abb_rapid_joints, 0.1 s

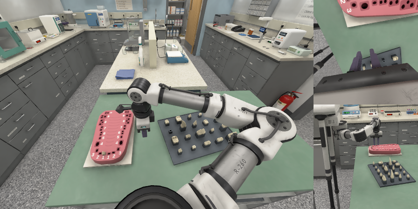R joints 63 98 -76 134 106 -94 -22, 570 31 163, 0 0 -100, 100 8 0, 25. Torso joints 670. Base. Head -3 42. Camera 253 -5 608, 74 -5 -67, -6 -100 0
MoveAbsJ [63.3,98.5,-75.9,134.3,105.7,-93.8,-22.0], vmax, fine, tool0;
g_MoveTo 24.8;
Set_torso [669.8];
Set_base [0.0,0.0,0.0];
Set_head [-3.5,42.0];

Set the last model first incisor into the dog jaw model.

MoveAbsJ [72.5,95.8,-75.9,131.9,103.5,-96.7,-34.8], vmax, fine, tool0;
Set_torso [670.7];
Set_base [-0.3,0.1,0.0];
Set_head [-3.4,42.0];
